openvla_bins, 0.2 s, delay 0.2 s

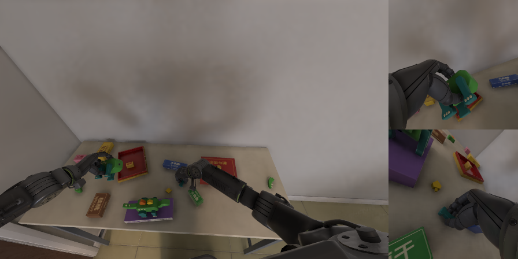R -65 278 765, 0 71 70, -93 -26 27, 9, tips 12 24 105, 20 46 106, 5 46 106, -9 35 47, -18 35 43. L -344 144 571, 36 41 83, 9 88 -47, 43, tips 13 -12 105, 19 -68 105, 5 -68 105, -8 -24 62, -17 -27 66. Base. Camera 746, 0 -72 -70

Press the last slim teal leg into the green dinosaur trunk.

128 128 128 128 128 128 1 128 128 128 128 128 128 128 128 128 128 128 128 128 128 128 128 128 128 128 128 128 89 128 128 128 128 128 128 128 128 128 128 128 128 128 128 128 128 128 128
